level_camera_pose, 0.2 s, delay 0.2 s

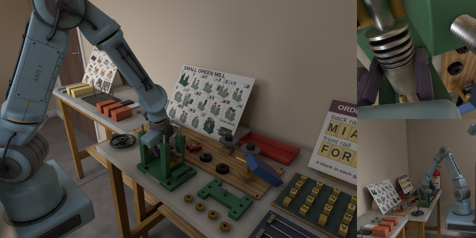R -48 423 691, 18 96 20, 65 -26 71, 42. Base. Camera 1369, 0 42 91, 100 1 0
R488606423518596520565474571042 B500500500

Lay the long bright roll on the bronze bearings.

R487605422518596519565474571033
